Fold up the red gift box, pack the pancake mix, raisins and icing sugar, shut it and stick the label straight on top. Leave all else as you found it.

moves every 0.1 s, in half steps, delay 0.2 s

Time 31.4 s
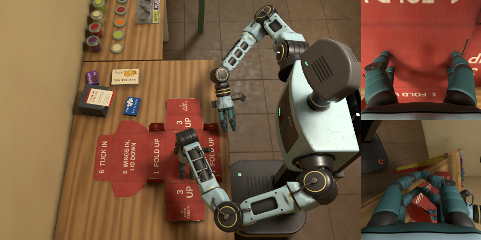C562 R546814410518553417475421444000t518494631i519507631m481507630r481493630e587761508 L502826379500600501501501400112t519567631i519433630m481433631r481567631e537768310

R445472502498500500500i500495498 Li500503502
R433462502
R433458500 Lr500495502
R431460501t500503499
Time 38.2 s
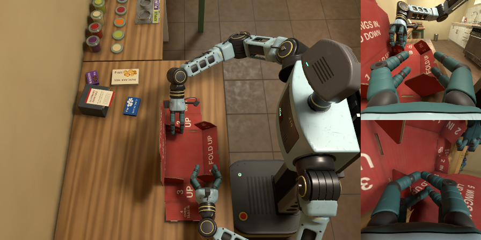C562 R492810407499564423502423436000t518493630i519507630m481515633r481508620e559775487 L519803361499507600600500501052t518535631i519466631m481467631r481533631e587783276

L491504504
hold
hold
hold
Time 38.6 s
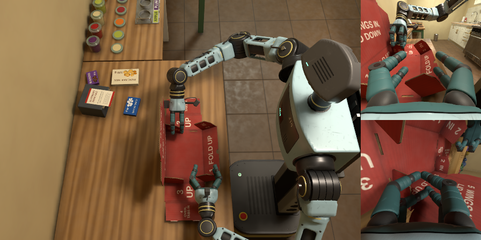C562 R492810407499564423502423436000t518493630i519507630m481515633r481508620e559775487 L519803361499507600600500501055t518536631i519464631m481464631r481536631e587784276

L476500500498498500500
L457498500
L441498501
L435498500
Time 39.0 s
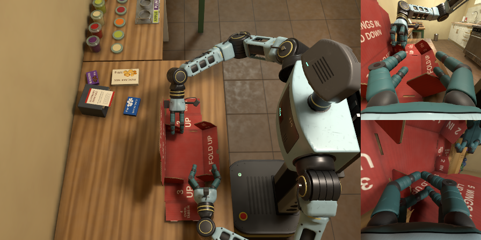C562 R492810407499564423502423436000t518493630i519507630m481515633r481508620e559775487 L516803361498507600600500502056t518536631i519464631m481464631r481536631e585784277

L433502500
L431510501r500497500
L431518501r500496500
L437524502
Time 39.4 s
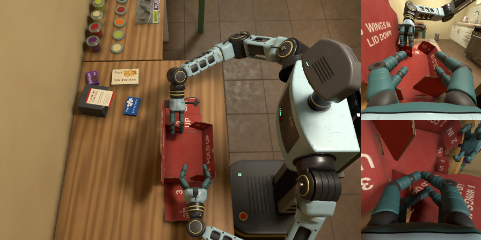C562 R492810407499564423502423436000t518493630i519507630m481515633r481508620e559775487 L506803361498507600600500502056t518536631i519464631m481464631r481539631e578786281

Rm500492497 L455524510r500495500
Rm500493497r500484507 L477522519
Rm500493498 L495520527
Ri500496499 L506518531
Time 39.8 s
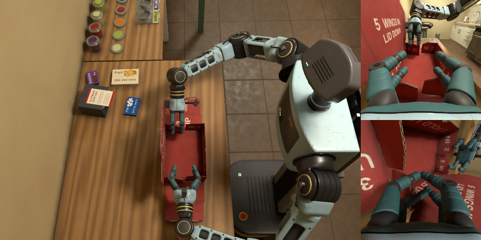C562 R492810407499564423502423436000t518493630i519507630m481515633r481508620e559775487 L499805362499507600600499502056t518536631i519464631m481464631r481534631e571787286

Rr500484508 L512520530501498504500r500501500e507506505
R496514503r500485507 L513520528r500503501e511506502
R496508503t500499500i500500499m500496499r500482508 L512518518r500505501
R495494507t500493500i500507500m500501499r500477509e497492505 Lr500506501
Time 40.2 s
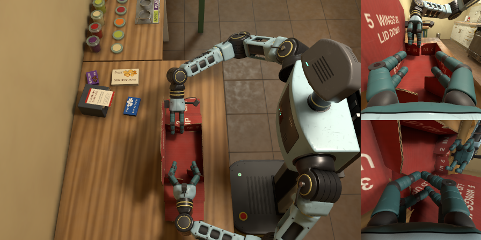C562 R492810407499564423502423436000t518493630i519506631m481515633r481507619e559775487 L499806366498507600600500502056t518536631i519464631m481464631r481531631e571788288

R497466529t500489501i500511501m500505500r500474510 Lr500506500
R500438557i500511501m500506501r500474510 Lr500506500
R508436588t500491500i500510500m500508500r500474507 L504518501501500504500r500506500
R516448607500498498500t500493500i500508500m500507499r500486503 Lm500501501r500505500
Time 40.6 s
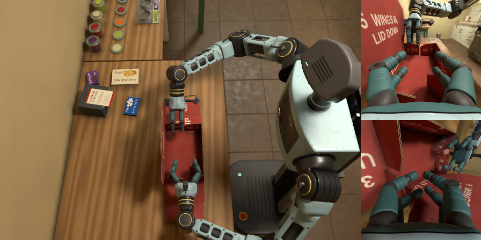C562 R492806410500564423502423436015t518484631i519515631m481517633r481487628e559772490 L500806367498507600600500502056t518536631i519464631m481464631r481534631e572788287

R521468612504498499500t500489500i500511500m500511499r500489501 Lr500505500
R521480612506498499500t500494500i500507500m500506499r500496500
R520488608508500499500t500486500i500514500m500514499r500489500
R520496606510500498500t500494500i500506500m500506499r500496500 Lm500501500
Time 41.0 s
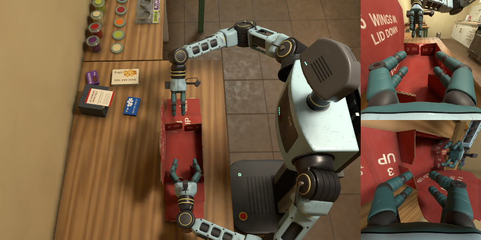C562 R495799428500564424502424436037t518473631i519526631m481527632r481472630e565766498 L500806368498508600600500502056t518536631i519464631m481463631r481536631e572788287

R518516596510500498500t500485500i500516500m500515499r500486500 Lr500504499
R516542585510498498500t500495500i500506500m500505500r500494500
R511578561508498499500t500488500i500513500m500512500r500487501e513500506
R505600538508498499500 Lr500505500
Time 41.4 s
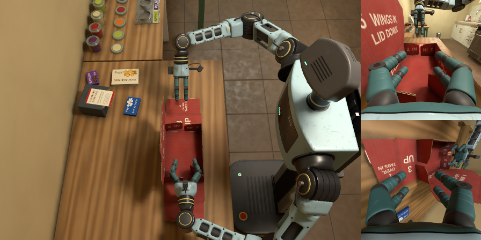C562 R498801444501568427501427432062t518460631i519539632m481539632r481461631e571762503 L500806368498508600600500502056t518536631i519464631m481464631r481536631e572788287

R503584518r500494500
R501552506t500498500 Lm500501499
hold
hold
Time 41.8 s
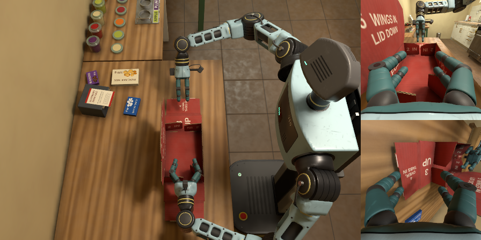C562 R498814449502570429501428430078t518453631i519547632m481547632r481453631e572764502 L500806368498508600600500503056t518536631i519464631m481464631r481536631e572788287

Lm500501500r500505500
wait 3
R501498496
hold
hold
Lm500500501
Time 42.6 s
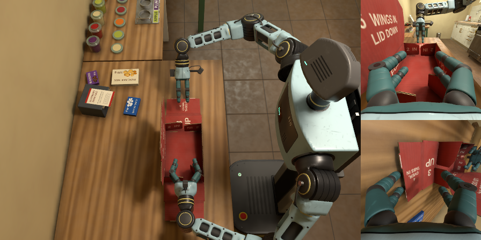C562 R498815449502570429501429430078t518453631i519547632m481547632r481453631e572765502 L500806368497508600600500503056t518536631i519464631m481464631r481536631e572788287

hold
Lr500505501
hold
R501506496498500500500t500497499i500503499m500503499r500497500 Lm500501500
R501514496496502501500 Lr500504500
R503518493492502501500t500498500r500497500
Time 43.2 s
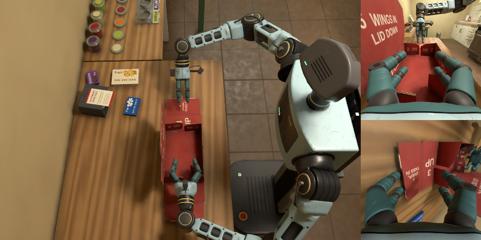C562 R498815449502570429501429430078t518453631i519547632m481547632r481453631e572765502 L500806368498508600600500503056t518536631i519464631m481463632r481537632e572788287

R502514489490502502500i500501500m500501500
R501504484484500501500 Lr500503500
R500498478476500500500
R498496468467500500500 Lr500503500
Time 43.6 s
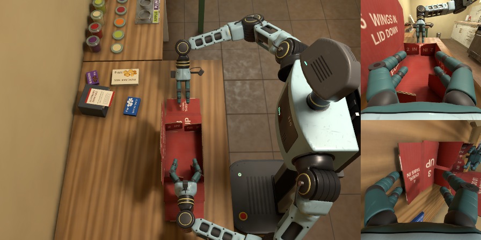C562 R499817448501567425501425433083t518451631i519550631m481550631r481451631e572766501 L500806368498508600600500503056t518536631i519464631m481464631r481537632e572788287

R498492458461500499500t500498500 Lm500502499r500503499
R500492447464500501500r500499500
R500494435469500500500
R502494433480500500500
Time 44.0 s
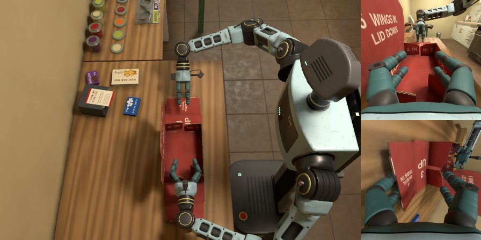C562 R499816443501554416501416446083t518451631i519550631m481550631r481450631e572769499 L500806368498508600600500502056t518536631i519464631m481464631r481536631e572788287

R500488437486500501500
R501480449 Lm500500501
R500474457
R501466463492500500500t501499500i500501500m500501500r500500501 L506518497m500500501
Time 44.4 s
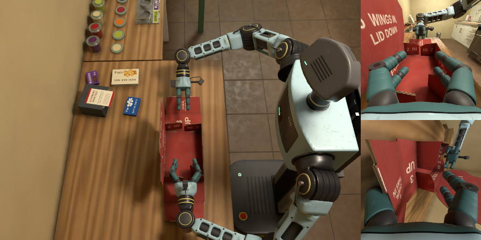C562 R499814433501543410501410457085t518449631i519550631m481550631r481449631e572774496 L500806368498508600600500502056t518536631i519464631m481465631r481536631e572788287

R500458467484500501500e498500500
R502454469476500500500i500502500m500502500r500501501
R502450469469500500500t500501500 Lm500502500
R502454467465500498500i500502500
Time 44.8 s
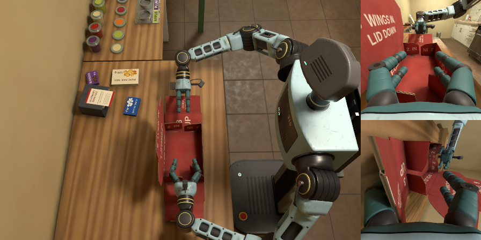C562 R499808428501537407501407463088t519446631i519551631m481551631r481446631e571774496 L500806368498508600600501502056t518536631i519464631m481462631r481537631e571788287

R501462463463500499500m500501500 Lm500502500
R499472464461500499500r500503500 L506518497503500504500m500502500
R499482464459500499500 Lm500502500
R500492469465500500500t500504501i500496501m500496501r500504501
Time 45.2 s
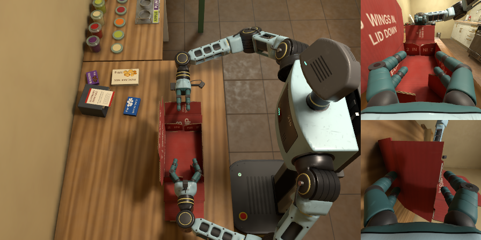C562 R499801423501519402501402481090t519447631i519552631m481552631r481446631e572778493 L500806368498508600600500502056t518536631i519464631m481464631r481536631e572788287

R500500478t500508501i500490501m500490501r500509501 Lr500503501
R502506487t500509501i500487501m500487501r500512502
R501510494t500509500i500488500m500488500r500513501
R501510496t500509500i500488499m500488499r500514500
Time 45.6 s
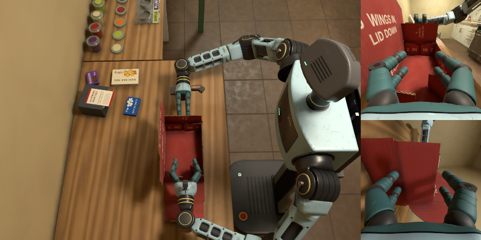C562 R499800419501505400501400495080t519451631i519547632m481546632r481450632e571782490 L500806368498508600600500502056t518536631i519464631m481464631r481536631e572788287

R499510496t500510500i500488499m500488499r500515499
R499510496t500509499i500491498m500491498r500512498 Lr500503500
R499510496t500497500i500507500m500507500r500497499
R501512494506500501500i500511500m500511500r500492499
